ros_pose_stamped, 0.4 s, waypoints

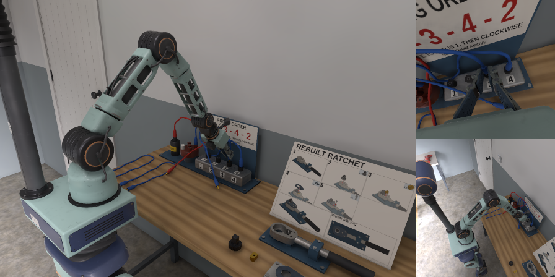R 673 -17 127, 65 1 -76, 0 -100 -1, 14. Base. Camera -338 -742 737, 70 59 -40, 65 -76 1
pose: {position: {x: 0.6726, y: -0.0168, z: 0.1266}, orientation: {x: -0.939, y: 0.004, z: -0.344, w: 0.006}}
gripper: {position: 0.0142}
base: {forward: 0.0000, left: 0.0000, turn_left: 0.000}

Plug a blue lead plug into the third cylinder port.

pose: {position: {x: 0.6706, y: -0.0177, z: 0.1309}, orientation: {x: -0.940, y: 0.003, z: -0.342, w: 0.002}}
gripper: {position: 0.0000}
base: {forward: -0.0002, left: -0.0001, turn_left: 0.000}
